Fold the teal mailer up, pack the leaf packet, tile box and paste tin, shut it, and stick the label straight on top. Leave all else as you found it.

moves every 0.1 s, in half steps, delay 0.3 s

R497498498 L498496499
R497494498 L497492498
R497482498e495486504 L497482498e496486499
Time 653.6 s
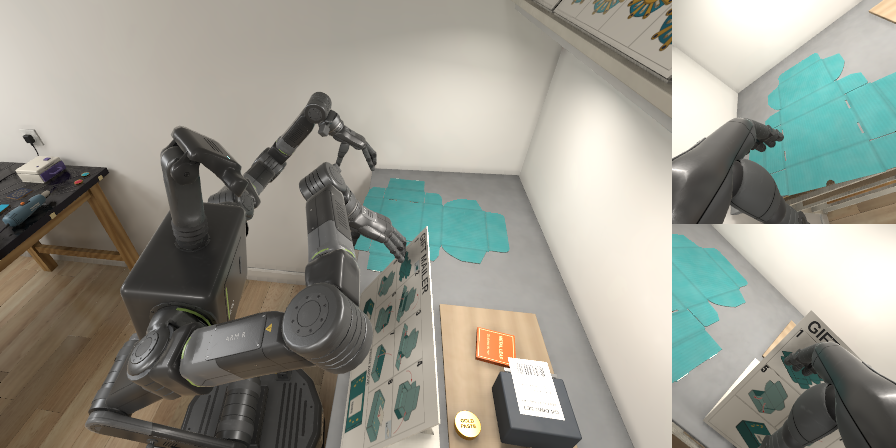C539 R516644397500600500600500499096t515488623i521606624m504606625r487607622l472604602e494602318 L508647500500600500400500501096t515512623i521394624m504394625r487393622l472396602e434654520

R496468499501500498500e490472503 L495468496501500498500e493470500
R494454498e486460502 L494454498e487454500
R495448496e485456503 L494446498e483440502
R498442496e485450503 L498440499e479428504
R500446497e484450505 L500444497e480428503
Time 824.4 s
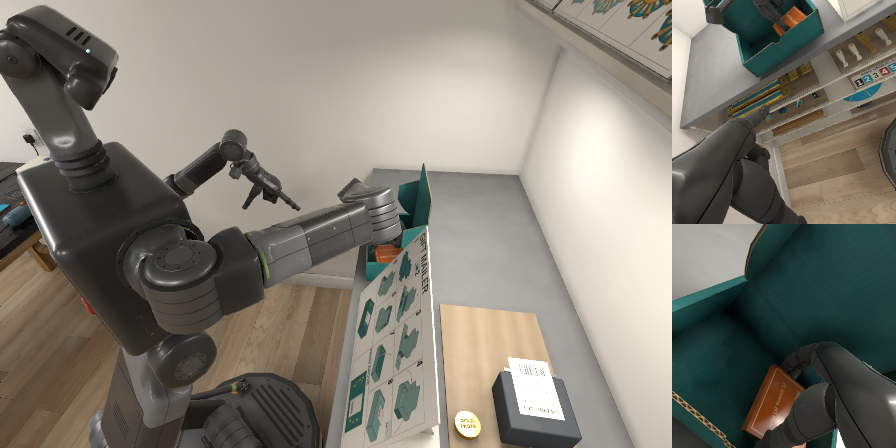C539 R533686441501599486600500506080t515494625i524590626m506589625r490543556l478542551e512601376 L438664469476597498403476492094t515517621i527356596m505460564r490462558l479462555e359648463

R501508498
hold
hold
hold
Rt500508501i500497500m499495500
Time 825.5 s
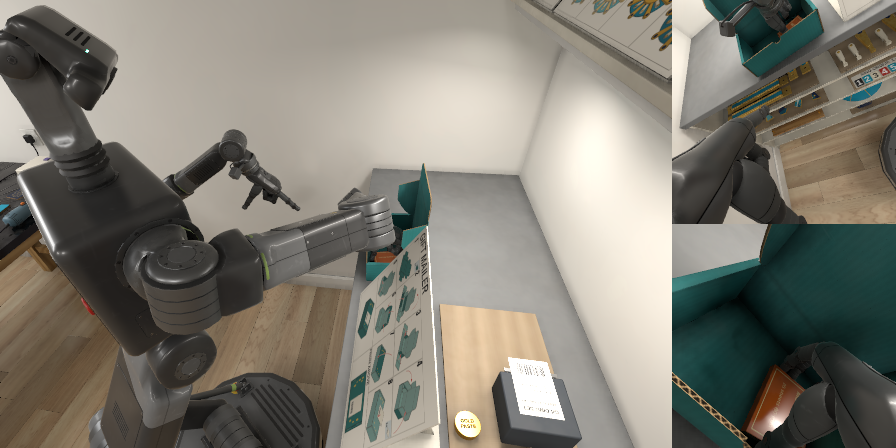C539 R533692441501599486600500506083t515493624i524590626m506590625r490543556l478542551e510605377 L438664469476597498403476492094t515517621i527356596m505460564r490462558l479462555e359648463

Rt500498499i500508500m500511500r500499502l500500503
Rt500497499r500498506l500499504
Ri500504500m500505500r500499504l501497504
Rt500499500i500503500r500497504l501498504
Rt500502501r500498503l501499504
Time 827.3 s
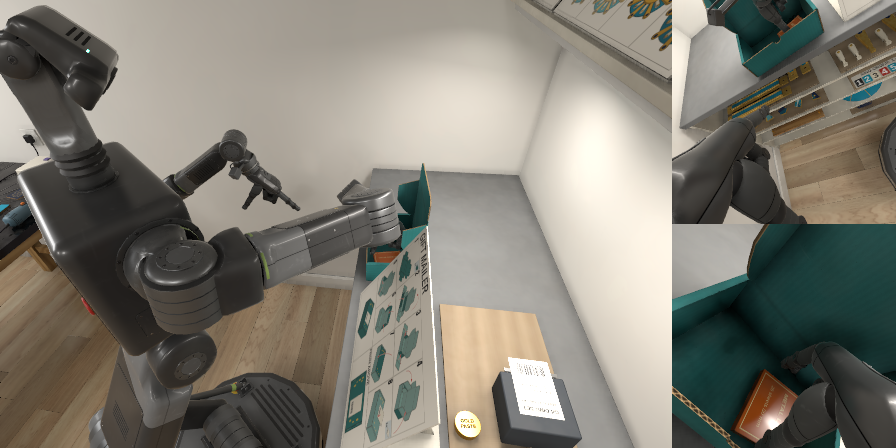C539 R533683441501599486600500506090t515495625i524600626m506601625r490540565l479539559e513599375 L438664469476597498403476492094t515517621i527356596m505460564r490462558l479462555e359648463

R466408500503500522500
R470392494505498532500e521444461
R475388480507496532500e525444449
R481390463511496529500e530448430
R487390447515496524500
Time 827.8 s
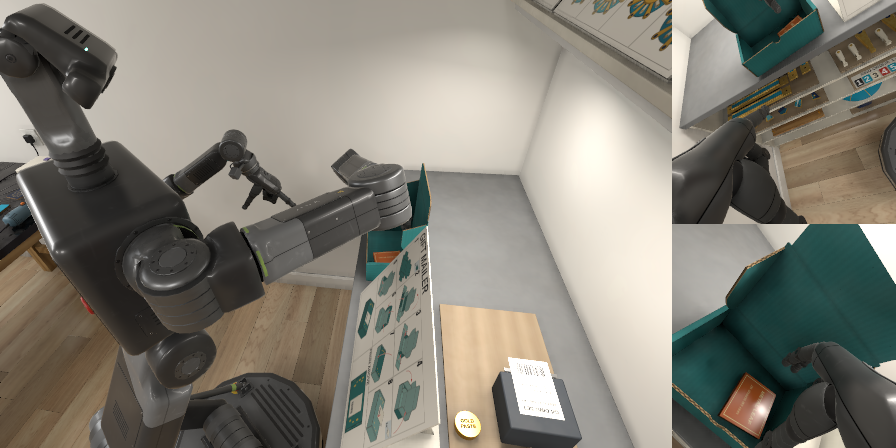C539 R527661442495599487600506506095t515492624i524602625m506602625r490540566l479539559e516586372 L438664469476597498403476492094t515517621i527356596m505460564r490462558l479462555e359648462

R495404430517494519500
R504412418519492513500
R514424407518492509500
R522434399518492504500e516486363
R527446395518492502500
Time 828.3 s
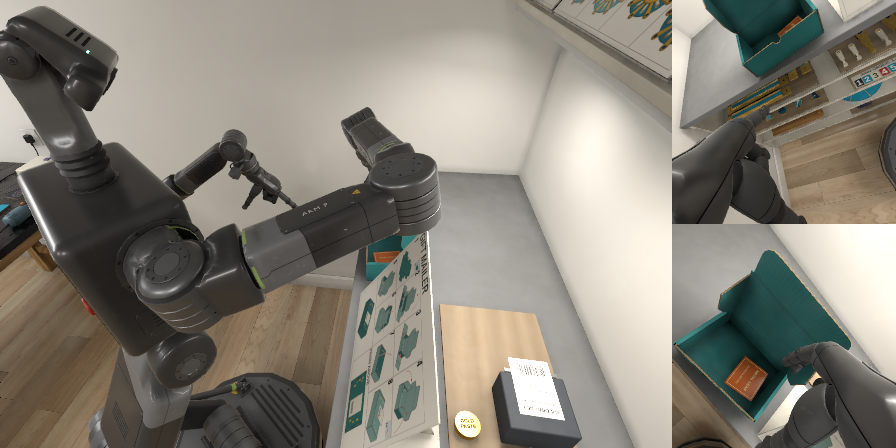C539 R522634433473596497595528512095t515492624i524602625m506602625r490540566l479539559e524574353 L438664469476597498403476492094t515517621i527356596m505460564r490462558l479462555e359648463

R531454392517492500500
R537466392515492499500
R543472392513494498500
R547480394510494497500
R550486397508494496500
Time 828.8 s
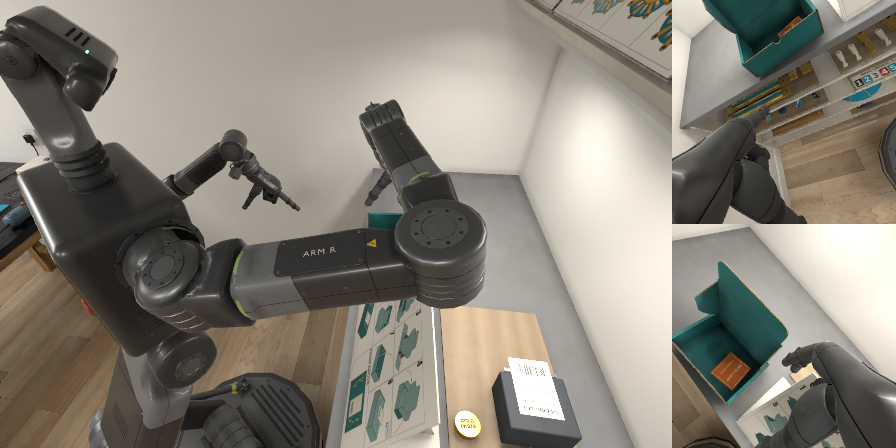C539 R528619408469594510593528523095t515492624i524602625m506602625r490540566l479539559e527572318 L438664468476597498403476492094t515517621i527356596m505460564r490462558l479462555e359648463

R555492396506496496500
R556498399504496495500
R559504402502496494500
R563510404500496494500
R566516407496498492500
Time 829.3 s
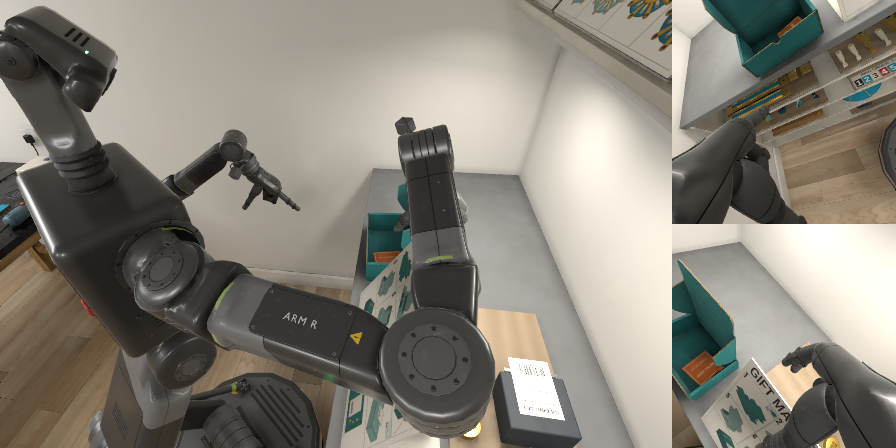C539 R541614382471594518592523530095t515492624i524602625m506602625r490540566l479539559e520580289 L438664468476597498403476492094t515517621i527356596m505460564r490462558l479462555e359648463

R564522411495498492500
R566528413491498490500
R566534418489498490500
R567540422487498489500
R566548424483496488500
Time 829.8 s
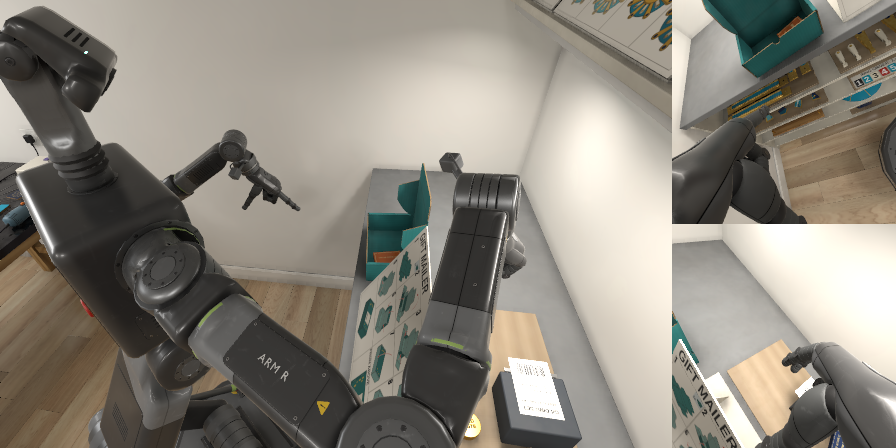C539 R557618357475596516593518533095t515492624i524602625m506602625r490540566l479539559e510587274 L438664468476597498403476491094t515517621i527356596m505460564r490462558l479462555e359648463

R563554425482496485500
R556560429480498484500
R548566426481500482500
R537572426483502483500e484514486 Le500500500
R529574421484504486500
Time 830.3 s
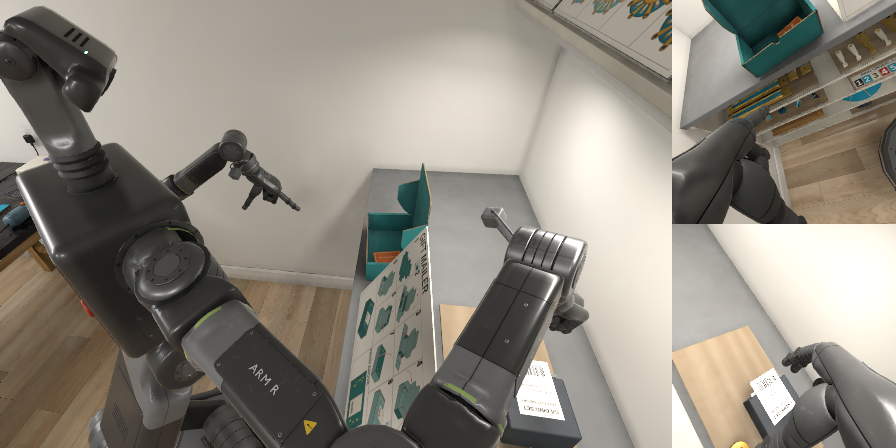C539 R575629336485599504593513534095t515492624i524602625m506602625r490540566l479539559e506589269 L438664468476597498403476492094t515517621i527356596m505460564r490462558l479462555e359648463

R519574420488506487500
R505576415490510488500
R498576412493512489500
R491568414496510492500
R486564416498510493500
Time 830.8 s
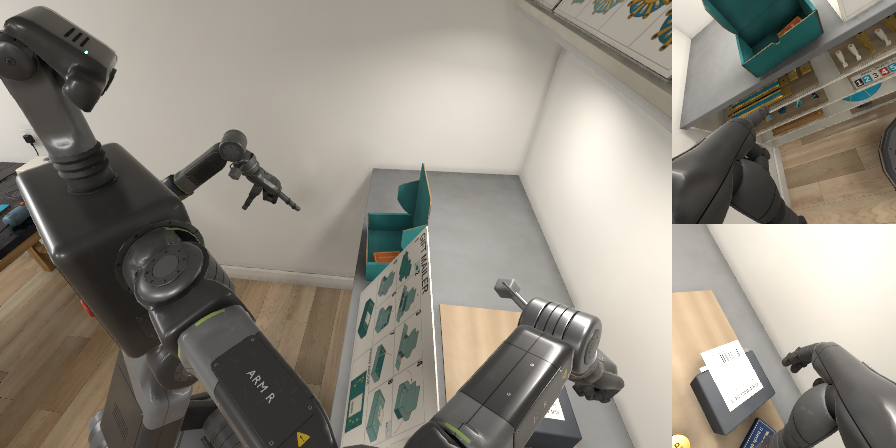C539 R585648316497599490595506531095t515492624i524602625m506602625r490540566l479539559e501591265 L438664468476597498403476491094t515517621i527356596m505460564r490462558l479462555e359648463

R485548435499510496500
R493524468499506497500
hold
hold
hold
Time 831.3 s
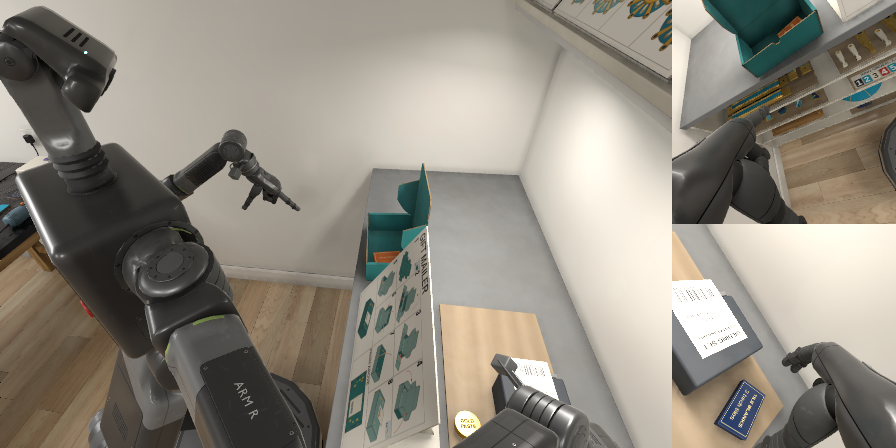C539 R583665294502599487598501522095t515492624i524602625m506602625r490540566l479539559e493592259 L438664468476597498403476491094t515517621i527356596m505460564r490462558l479462555e359648463

hold
hold
R499498504
R498498506
hold
hold
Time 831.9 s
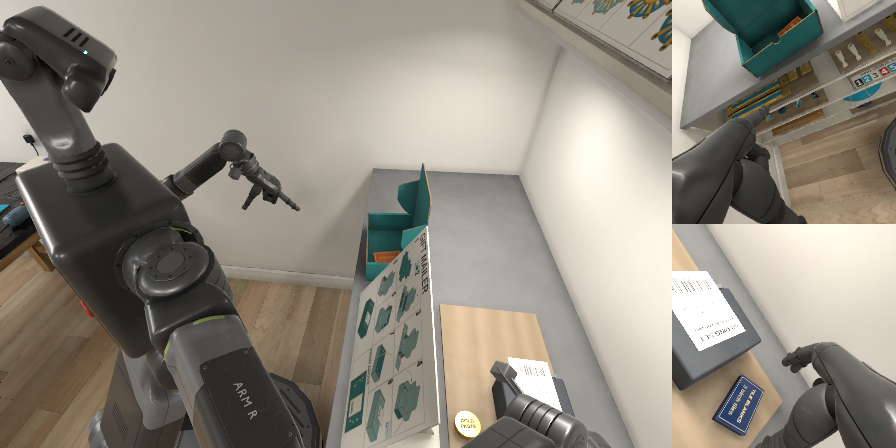C539 R583666293503599486598500521095t515492624i524602625m506602625r490540566l479539559e493592259 L438664468476597498403476491094t515517621i527356596m505460564r490462558l479462555e359648463

hold
R503526497
R507554492
R509568493
R505564498
R502554501
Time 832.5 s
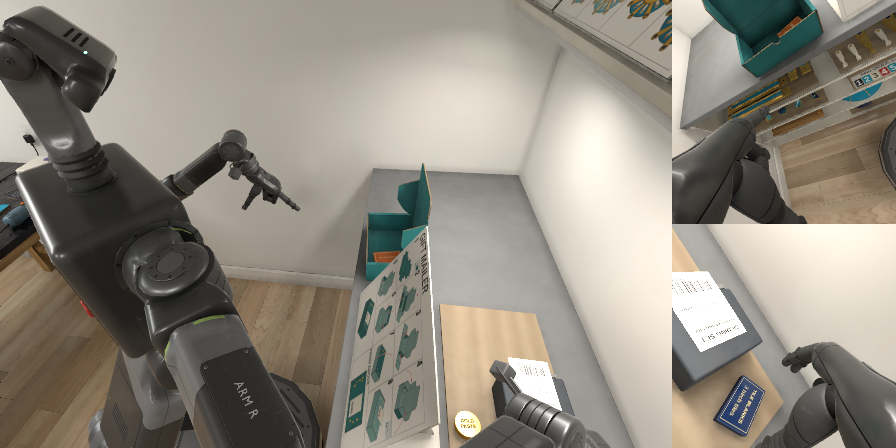C539 R583668294503599486598500521095t515492624i524602625m506602625r490540566l479539559e494592259 L438664468476597498403476491094t515517621i527356596m505460564r490462558l479462555e359648463

R499548502
R499542502
R499538502
R499528502
R497520501
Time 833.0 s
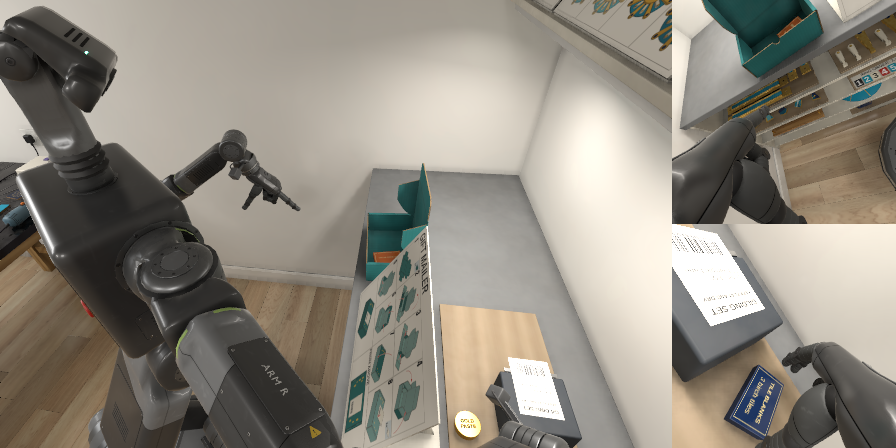C539 R585683292503599486598500521095t515492624i524602625m506602625r490540566l479539559e501592265 L438664468476597498403476492094t515517621i527356596m505460564r490462558l479462555e359648463

hold
R497502501
hold
hold
hold
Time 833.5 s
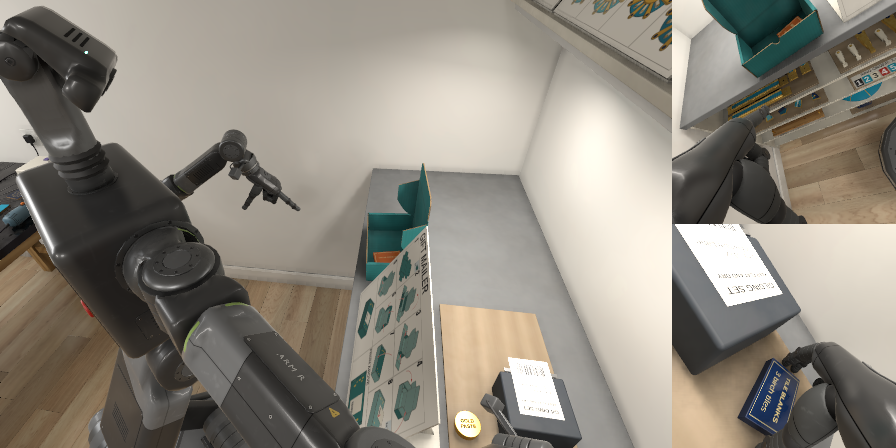C539 R585691292503599486598500521095t515492624i524602625m506602625r490540566l479539559e505592269 L438664468476597498403476491094t515517621i527356596m505460564r490462558l479462555e359648463

Rt500507501i500494500m500495500
hold
Rt500506500i500495500m500495500
Rt500504500i500495500m500495500
Rt500504500i500494500m500495500
Rt500505500i500495500m500495500
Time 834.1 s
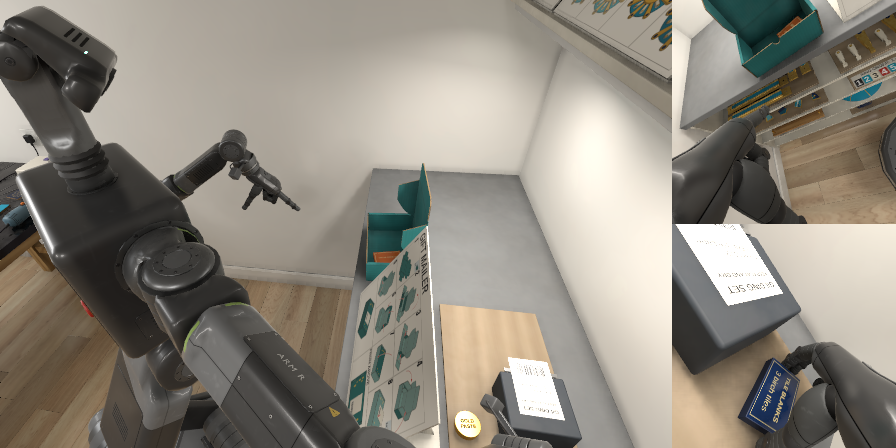C539 R585691292503599486598500521084t515498625i524596625m506597625r490540566l479539559e505592269 L438664468476597498403476491094t515517621i527356596m505460564r490462558l479462555e359648463

Rt500502500i500499500m500495500
Rt500499500m500495500
Rt500505501i500497501m500499500r500500499
Rt500512501i500494501m500498500r500500497l500501498
Rt500517500i500493500m500496499l501500497
Rt500514500m500494499r500500497l501500497
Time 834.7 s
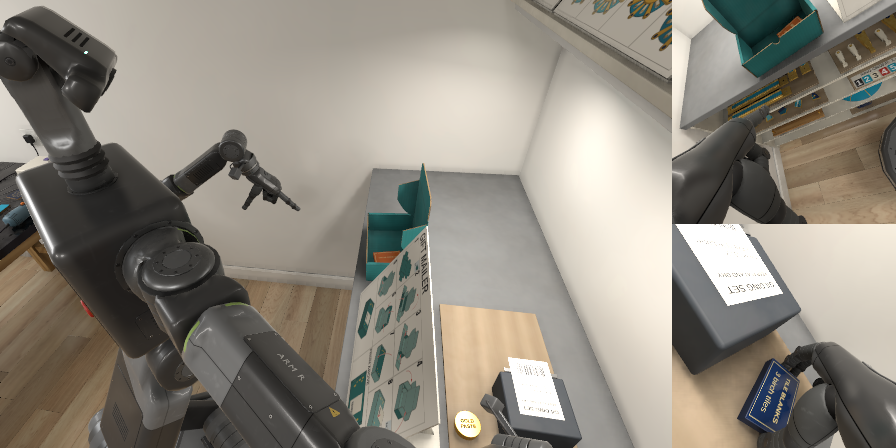C539 R585691292503599486598500521076t515500624i524591625m506590625r490540566l479539559e505592269 L438664468476597498403476491094t515517621i527356596m505460564r490462558l479462555e359648463

Ri499492500r500500497l501500498
Rr500500497l500500498
Rm500494500r500500497l500500498
hold
Rt501513500r500501497l500501498
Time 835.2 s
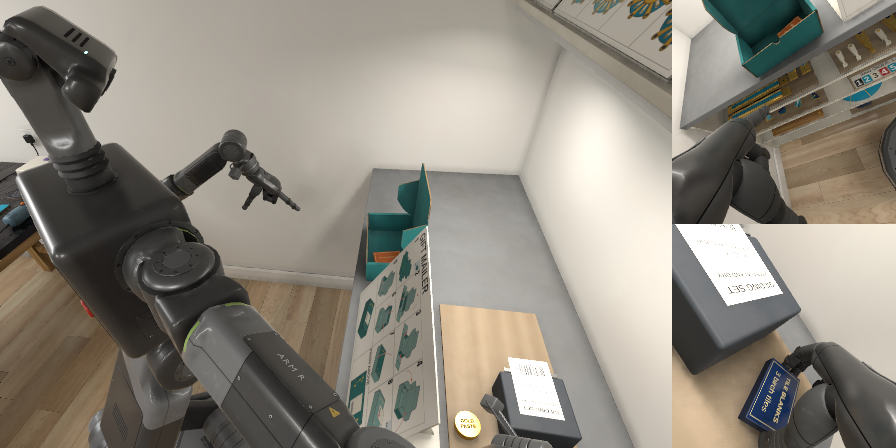C539 R585691292503599486598500521073t515503625i524591625m506591625r490540562l479539556e505592269 L438664468476597498403476491094t515517621i527356596m505460564r490462558l479462555e359648463

R499496502
R499490502
R499478502r499501498l500501499
R498454499
R495432502
R476416515r500502499l500501499e452488461 Le502500501
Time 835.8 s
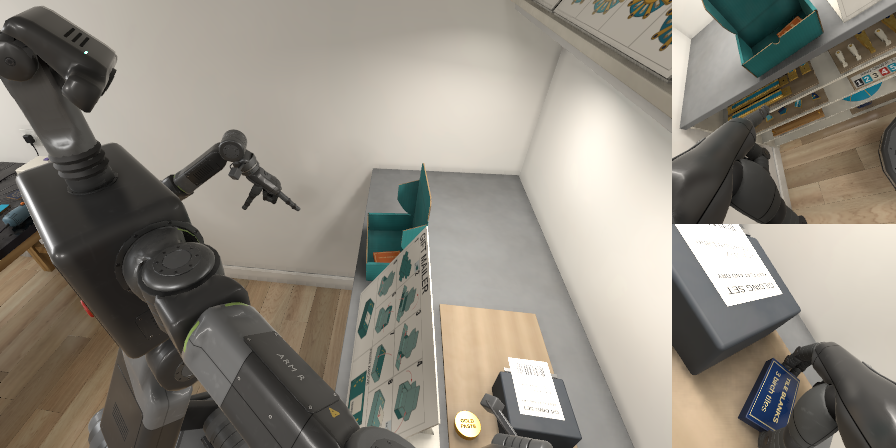C539 R585690292503599486598500521073t515503624i524590625m506591625r491541558l479540553e505592268 L438664468476597498403476491094t515517621i527356596m505460564r490462558l479462555e359648463

R454410526501498498500
R443408533
R445404540502496501500
R450404544502496501500
R455404548502496501500
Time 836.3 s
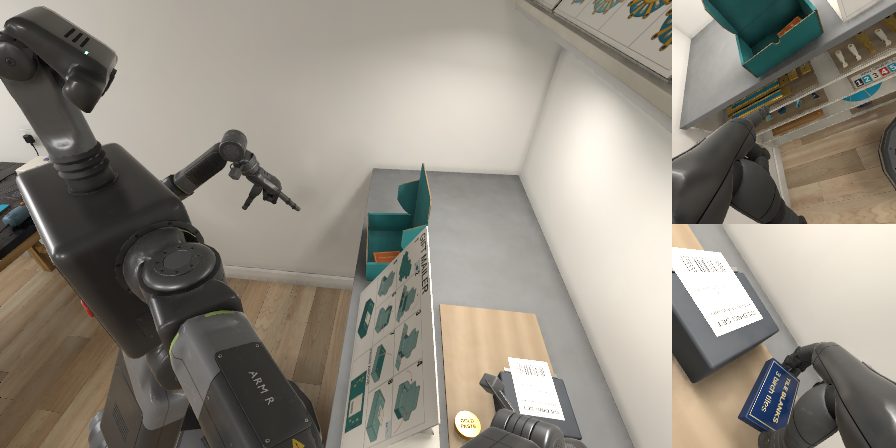C539 R580674295503599486598500521073t515503624i524590625m506591625r490543556l478542551e495590260 L438664468476597498403476492094t515517621i527356596m505460564r490462558l479462555e359648463

R461404554502496501500e477504487
R467406561502494501500e492508497
R475410568502494501500
R482416579502494501500
R485426588502494501500
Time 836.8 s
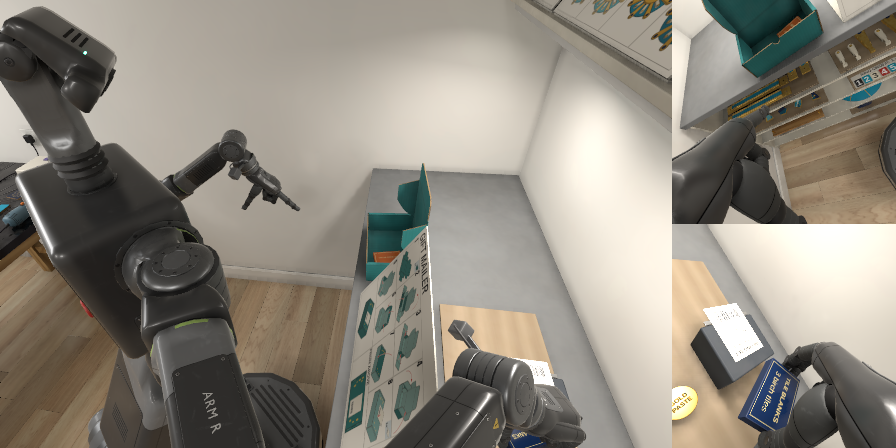C539 R568650305505599488597498524073t515503624i524590625m506591625r490543556l478542551e484589253 L438664468476597498403476491094t515517621i527356596m505460564r490462558l479462555e359648463

R484436596502494501500
R478446601502494501500
R471454602500494500500
R463460603500494500500
R458466604
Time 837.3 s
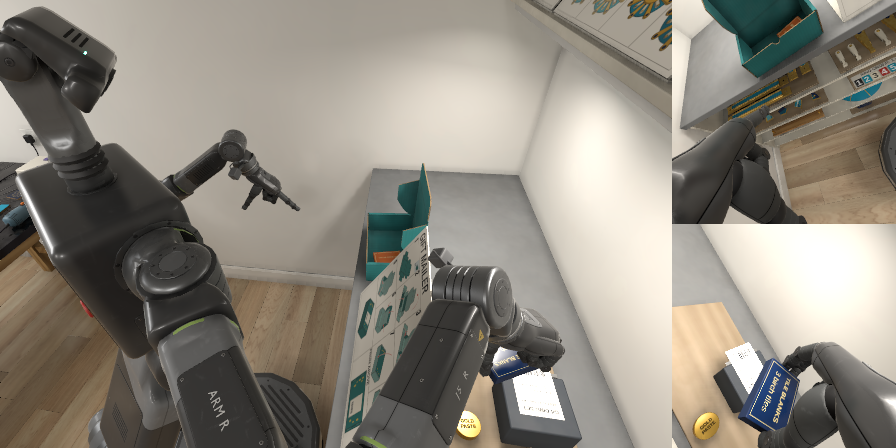C539 R563630325505599490596498529073t515503624i524590625m506591625r490543556l478542551e492589258 L438664468476597498403476491094t515517621i527356596m505460564r490462558l479462555e359648463

R454472603500496500500
R452476602
R451480601500496500500
R448484602e557486584
R447488604503496499500e553482594
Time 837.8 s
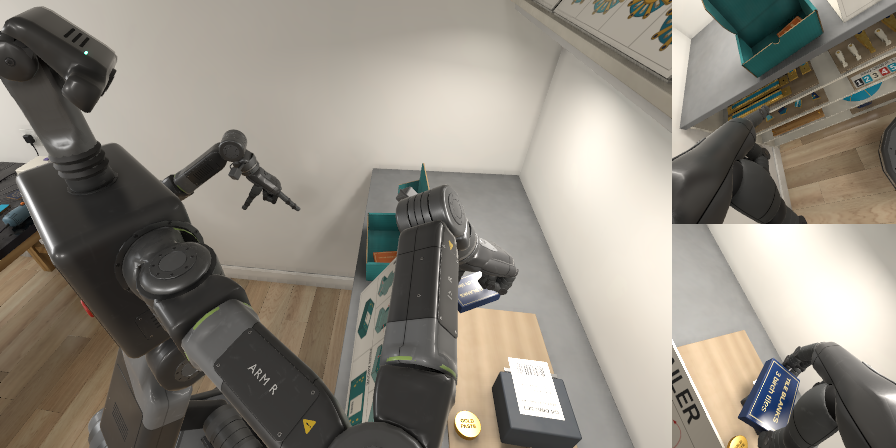C539 R554621350506599490594498533073t515503624i524590625m506591625r490543556l478542551e508588272 L438664468476597498403476491094t515517621i527356596m505460564r490462558l479462555e359648463

R450492603e548482596
R450500603500496500500
R452502604
R454510604500496500500
R458518604
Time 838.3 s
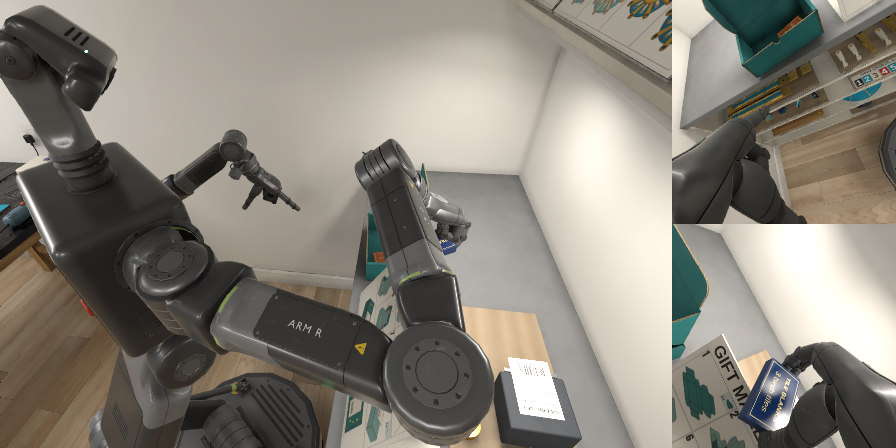C539 R541618376507599491593497536073t515503624i524590625m506591625r490543556l478542551e522585294 L438664468476597498403475492094t515517621i527356596m505460564r490462558l479462555e359648463

R462528605e513502615
R469534604500498500500e505504610 Le500498500
R476542602501496498500e499508604
R482552596
R488554591500498500500
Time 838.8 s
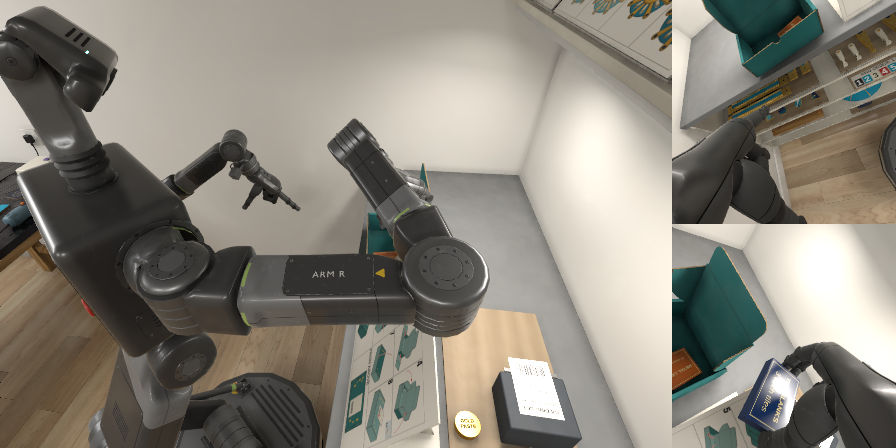C539 R530622403507599491592497538073t515503624i524590625m506591625r490543556l478542551e529584323 L438664468476597498403476492094t515517621i527356596m505460564r490462558l479462555e359648463

R493562589500498500500
R498570587500496500500
R504572582
R510576578500498500500
R513580575500498500500e468538565
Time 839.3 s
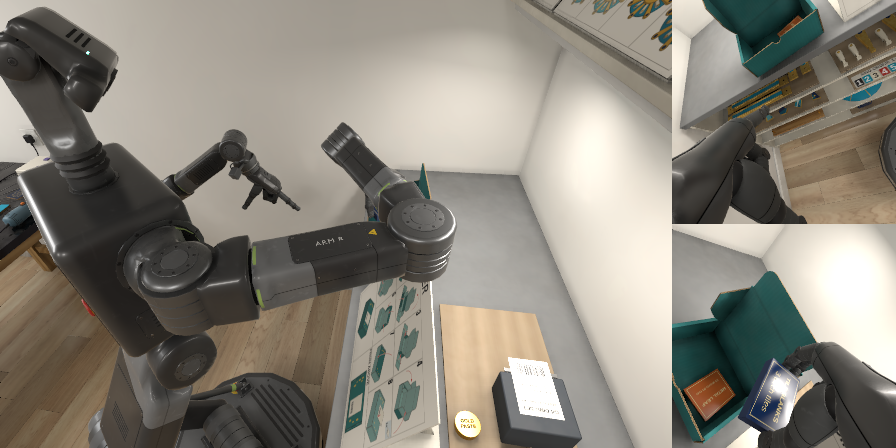C539 R526635428507599490592497540073t515503624i524590625m506591625r490543556l478542551e527589348 L438664469476597498403476492094t515517621i527356596m505460564r490462558l479462555e359648463

R515584569500498500500e465538562
R519586566500498500500e460540562
R522586561499498502500e456544563
R521578554499498502500
R514550533
